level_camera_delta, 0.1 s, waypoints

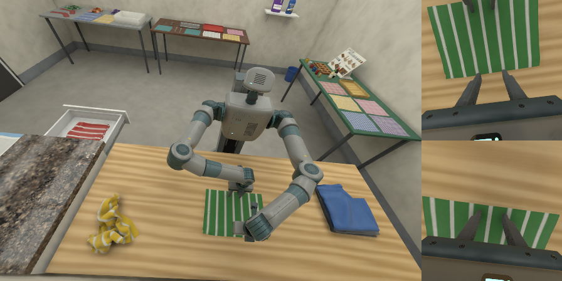R 248 938 341, 0 100 -1, 100 0 -7, 55. L 237 851 134, 2 99 10, 100 -1 -6, 56. Base. Camera 1752, 8 77 63, 99 -11 0

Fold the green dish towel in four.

R500502505501499500500 L500500500500500500500 B500500500
